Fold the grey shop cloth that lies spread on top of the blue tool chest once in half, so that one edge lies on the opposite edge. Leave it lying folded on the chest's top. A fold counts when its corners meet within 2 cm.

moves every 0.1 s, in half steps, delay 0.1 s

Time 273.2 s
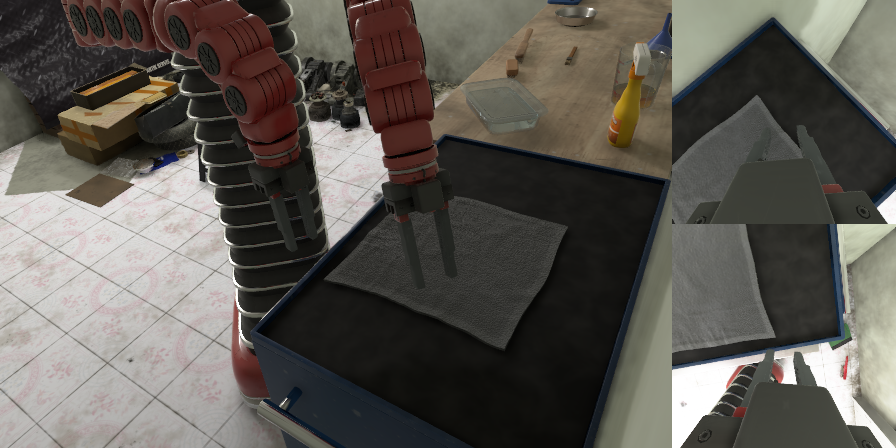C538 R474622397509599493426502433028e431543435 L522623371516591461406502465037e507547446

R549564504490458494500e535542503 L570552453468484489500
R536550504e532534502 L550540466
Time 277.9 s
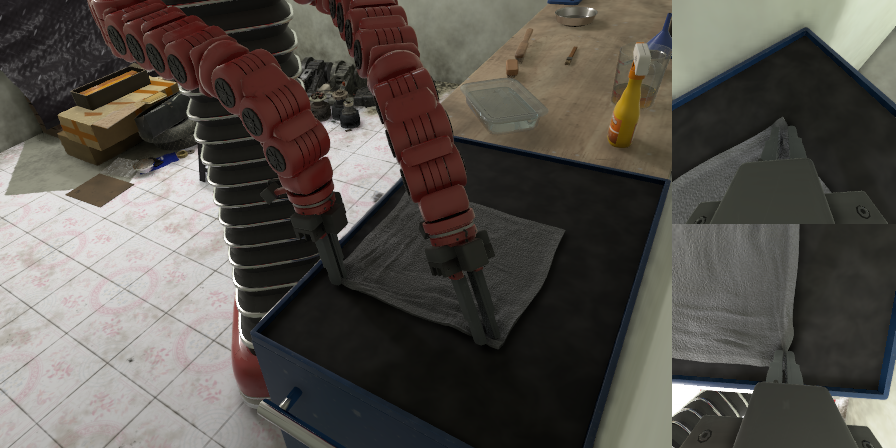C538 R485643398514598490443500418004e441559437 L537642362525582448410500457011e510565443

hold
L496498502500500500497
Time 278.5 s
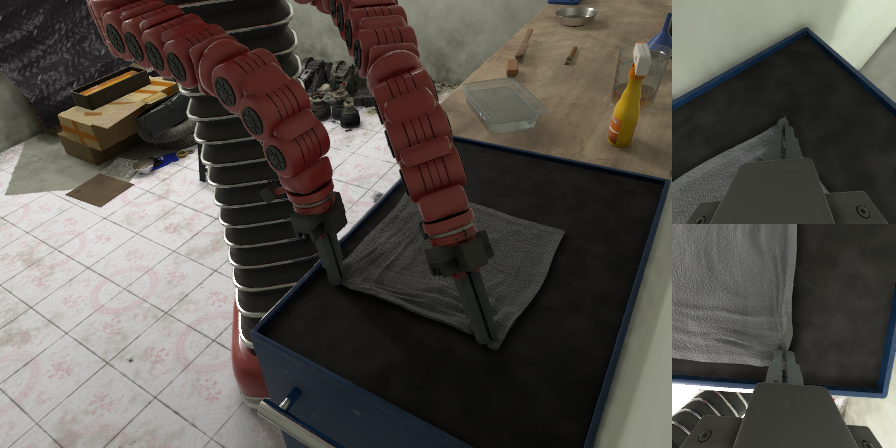C538 R485643398514598490443499418004e441558437 L537642362525582448410501457003e510565443

R508474516 L505472513500502504507
R516452528 L514450524499502507500
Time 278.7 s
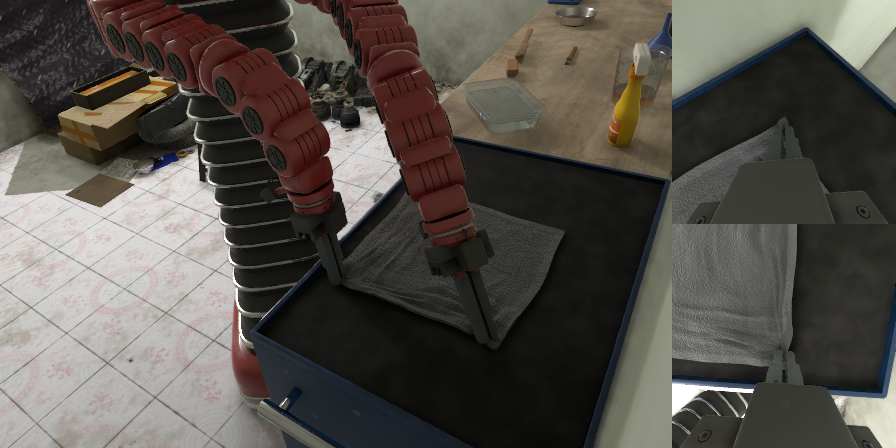C538 R485642398514599490443500418004e441558438 L537642362525582448410500457003e510565443

R523436537497500499500 L526434538500502509500
R531424552496500500500 L532428554499504512500
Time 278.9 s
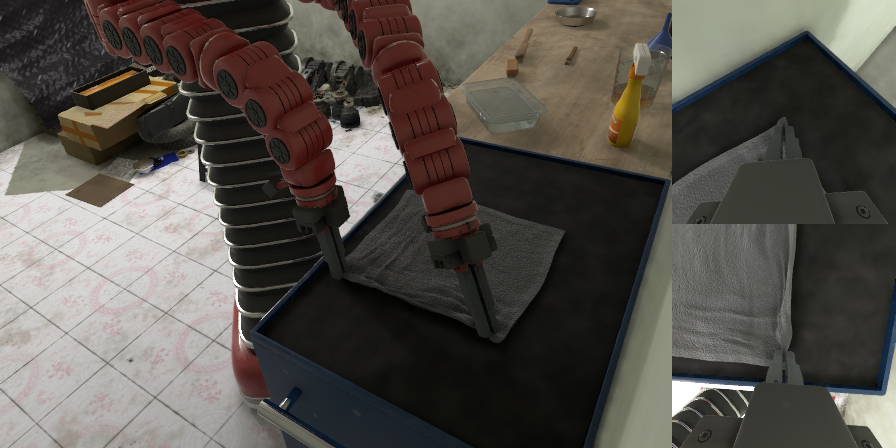C538 R486640400514599490443499418004e441555438 L538638363523582448410499457004e513560444

R538424562495500503500 L538422562498506514500e563466571
R542430570496500504500e524474544 L541428569499506516500e571488583
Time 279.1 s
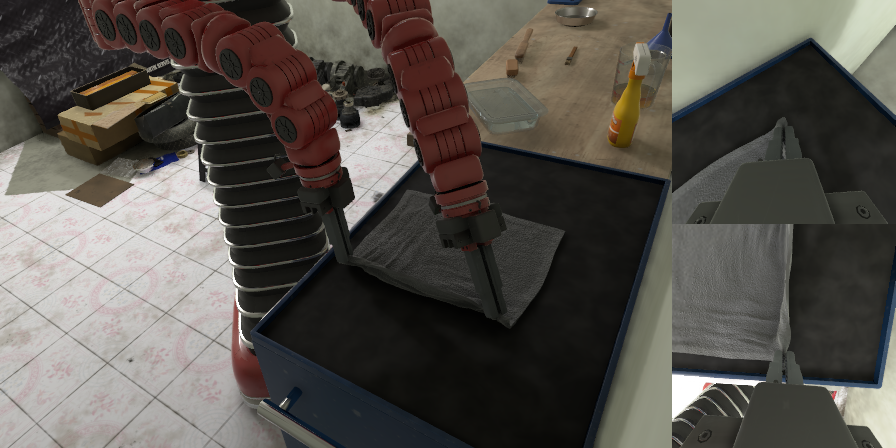C538 R489633403514598488443498418004e442549441 L541632367521583448409496458004e517553448

R549436574496500504500 L548432572498506519500
R553446578496502502500 L552440577499506521500
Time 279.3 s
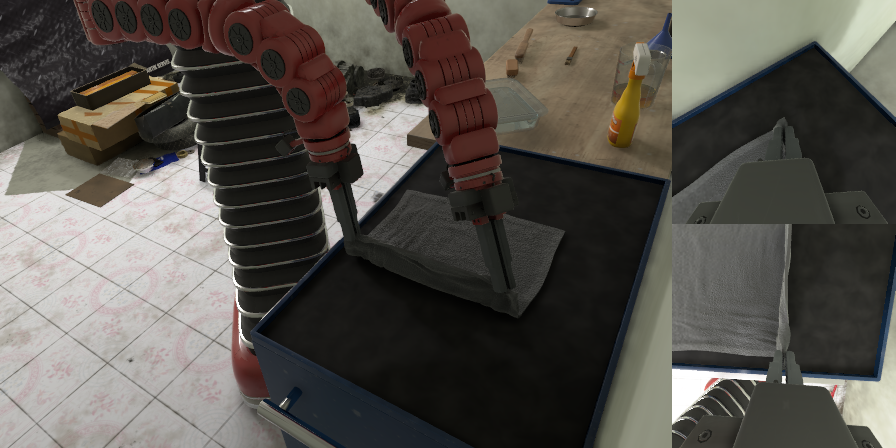C538 R493627409513598486443496418004e443546445 L545627373517583447409492459004e523551456

R553462583495502503500 L555456582497506521500
R557478586492500502500 L559476585497508521500
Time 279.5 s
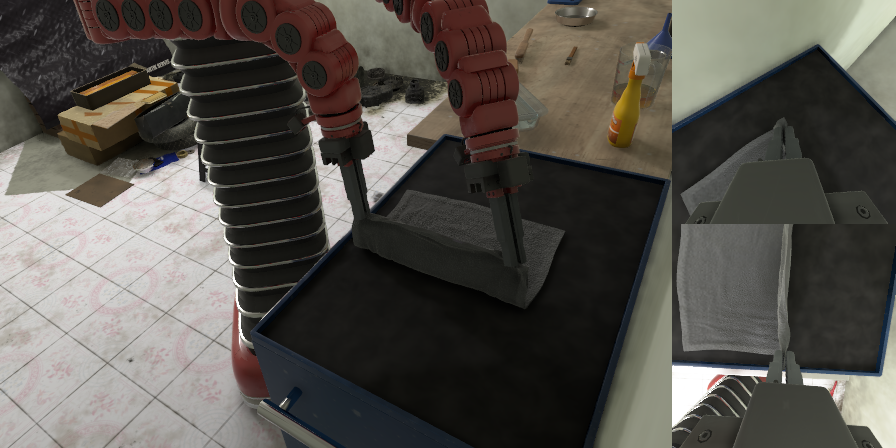C538 R498622416512598485443494418004e446544449 L550621380511584447409487460004e529551463

R560494588492500502500 L562492587497508521500
R559516587493500504500 L559514587499508521500
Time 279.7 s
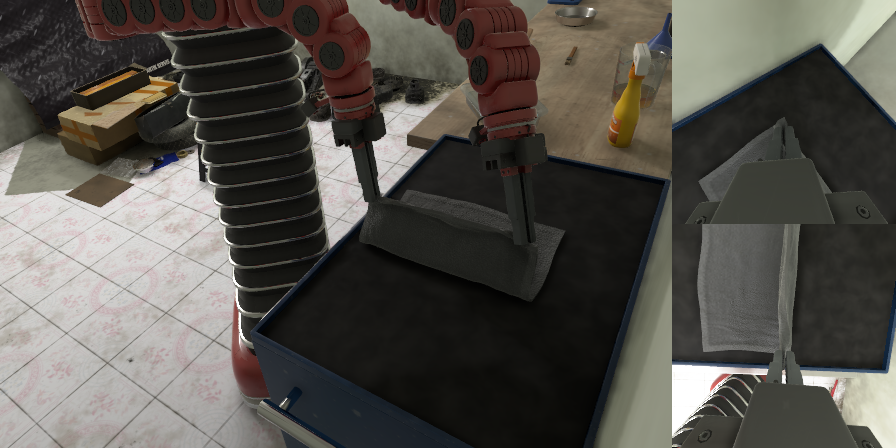C538 R503619423511598483443492419004e450542455 L555619387505584446409481462004e534553471

R556534584495502503500 L557532586499506521500
R551550579495500503500 L554548580498506519500
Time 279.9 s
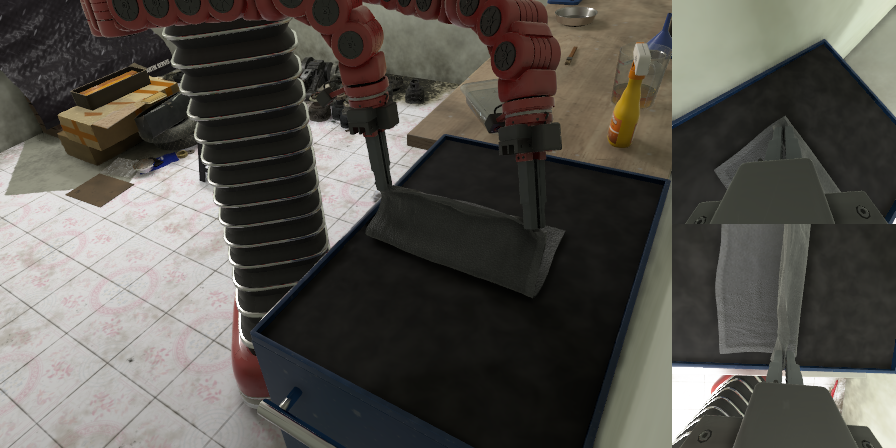C538 R508620431510598480443490419004e455542460 L560619394499584446410476464004e539557477

R548558572494500501500 L549560574500506518500
R542564566494500501500 L542568566499504516500
